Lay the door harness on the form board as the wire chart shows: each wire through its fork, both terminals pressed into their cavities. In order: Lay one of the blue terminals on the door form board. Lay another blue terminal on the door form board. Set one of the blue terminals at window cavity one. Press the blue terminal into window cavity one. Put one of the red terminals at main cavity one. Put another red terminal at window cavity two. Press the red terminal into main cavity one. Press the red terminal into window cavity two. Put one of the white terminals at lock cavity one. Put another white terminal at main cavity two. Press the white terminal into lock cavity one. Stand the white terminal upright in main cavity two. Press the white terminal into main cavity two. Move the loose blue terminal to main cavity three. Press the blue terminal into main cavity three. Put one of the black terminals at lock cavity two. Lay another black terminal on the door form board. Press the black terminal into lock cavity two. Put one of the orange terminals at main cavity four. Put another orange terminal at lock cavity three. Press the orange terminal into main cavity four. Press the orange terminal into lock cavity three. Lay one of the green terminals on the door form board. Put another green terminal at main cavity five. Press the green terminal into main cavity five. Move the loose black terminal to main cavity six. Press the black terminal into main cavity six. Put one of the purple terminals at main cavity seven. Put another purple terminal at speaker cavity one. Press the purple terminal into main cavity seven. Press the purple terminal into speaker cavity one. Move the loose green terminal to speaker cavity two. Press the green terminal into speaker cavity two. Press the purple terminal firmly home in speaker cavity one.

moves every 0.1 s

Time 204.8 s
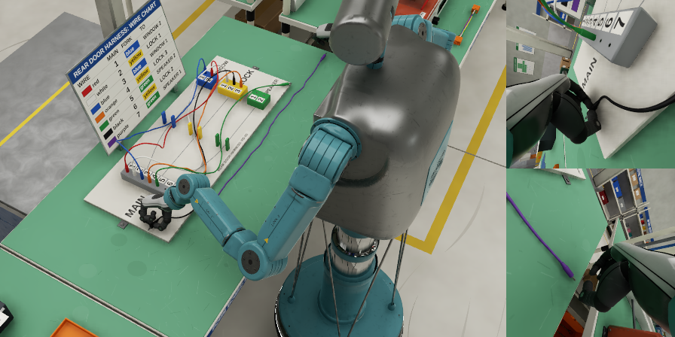C550 R562853689514593533412496548006t517532606i518562608m507544574e634795620 L426858497476590464587503452000t518465606i519445608m506455563e503814445

L499502499499500500500t501490496i501509495
Lt502489495i502510494
hold
L500500499
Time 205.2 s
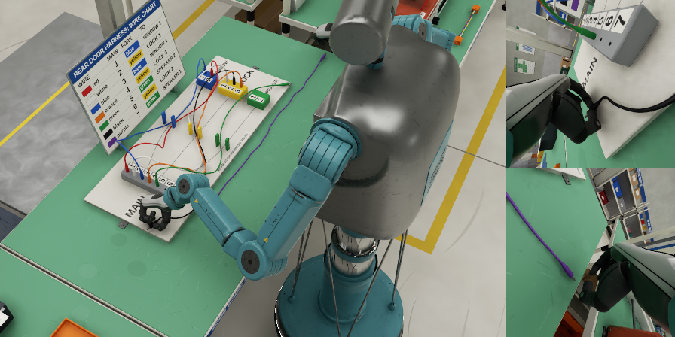C550 R562853689514593533412496548006t517532606i518562608m507544574e634795620 L426858497476590463587503451000t518464605i521445608m506455563e503814445

L500493500502500499500
L498484501504500498500
L495475502508500497500t501494497i499508496
L493471504512501495500t501497499i499505498
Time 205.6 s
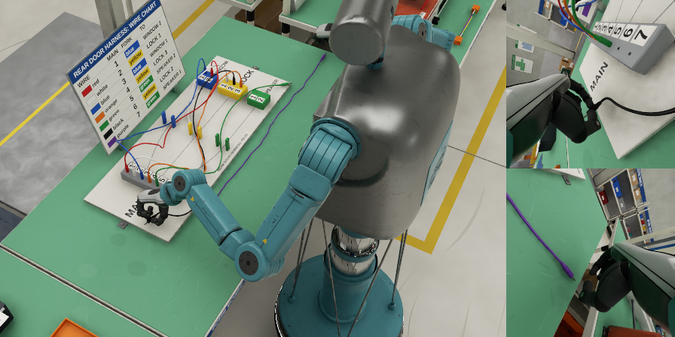C550 R562853689514593533412496548006t517532606i518562608m507544574e634795620 L425850498479593471587504452000t518464606i520445608m506455563e502813443

L492468506515500495500i499505497
L492467508517500495500t501496498
L494467511518499496500
L495469513519498497500
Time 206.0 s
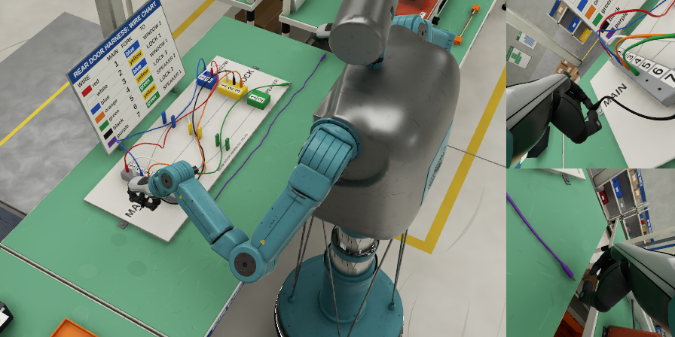C550 R562853689514593533412496548006t517532606i518562608m507544574e634795620 L422837502485599495588511454000t518465606i519445608m506455563e498810442

L498474514519498498500
L500479515519497498500
L503484515519497498500
L504488514519496498500
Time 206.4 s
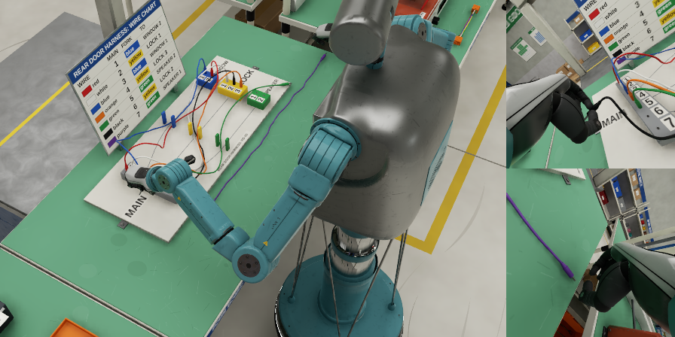C550 R562853689514593533412496548006t517532606i518562608m507544574e634795620 L422828510488597522590520462000t518465606i519445608m506455563e499811443

L505492514519495498500
L506495513519495498500
L507498513519495498500
L507500511518495497500
